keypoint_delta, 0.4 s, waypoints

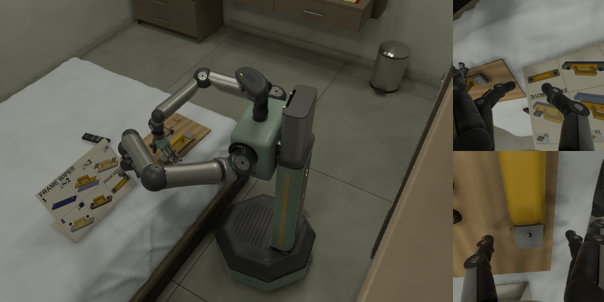R -391 1597 1525, 3 100 -1, 81 -3 -59, 126, tips 0 -72 146, 23 99 132, 0 72 147, -23 100 132. L -493 1451 1278, -13 96 24, -87 0 -50, 44, tips 0 32 145, 23 -102 129, 0 -30 146, -23 -102 129. Base. Camera 1648, -2 72 70, 100 3 0

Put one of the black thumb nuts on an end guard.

R499480500t500496499i500503498m500501500r500502498 L500500500496500498504500502t500500500i500500500m500499500r500500500 B500500500
